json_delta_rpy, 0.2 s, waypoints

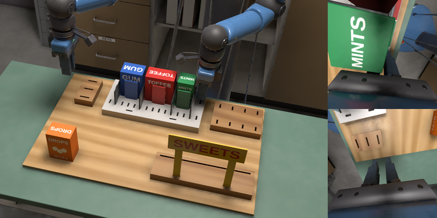R 601 -220 154, 0 0 -100, 96 29 0, 20. L 390 139 61, 2 -7 -100, -96 -28 0, 14. Base. Camera 1453 538 1078, -64 -32 -70, -49 87 5

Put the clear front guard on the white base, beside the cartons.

{"right": {"position": {"x": 0.3, "y": -0.3, "z": 0.6}, "rotation": {"roll": 0.2, "pitch": -0.1, "yaw": -0.5}}, "left": {"position": {"x": -0.8, "y": 0.6, "z": -0.1}, "rotation": {"roll": -0.3, "pitch": -0.1, "yaw": 0.0}, "grip": 0.17}, "base": {"forward": -0.3, "left": -0.4, "turn_left": 0.0}}
